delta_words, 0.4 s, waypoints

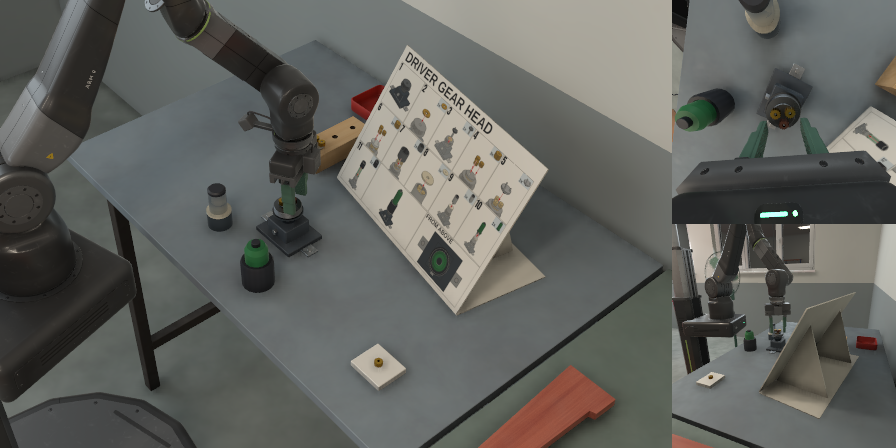R -73 1147 1333, 1 100 0, 34 0 94, 46. Base. Camera 2022, 0 67 74, 100 0 0

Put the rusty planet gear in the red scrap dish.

R right 0 tipaway 0 close 46 B500500500
